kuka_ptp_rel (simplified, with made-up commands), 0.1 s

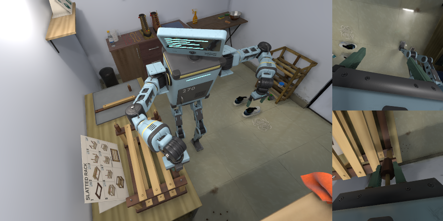R joints 113 38 -83 67 91 -102 -153, 590 -316 320, 0 0 -100, -3 100 0, 29. L joints 116 101 -116 135 -103 80 -145, 263 435 135, 0 0 -100, 0 -100 0, 110. Torso joints 482. Base. Camera 846 -377 1084, -63 12 -77, 30 95 -9

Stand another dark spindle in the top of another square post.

R: PTP_REL {A1 0.01, A2 -0.08, A3 -0.01, A4 -0.04, A5 -0.01, A6 -0.01, A7 0.03}
R: GRIP(0.0)
L: PTP_REL {A1 -0.01, A2 0.02, A3 -0.01, A4 -0.09, A5 0.02, A6 -0.05, A7 -0.11}
SET_base({forward 12.0, left 1.4, turn_left 0.02})
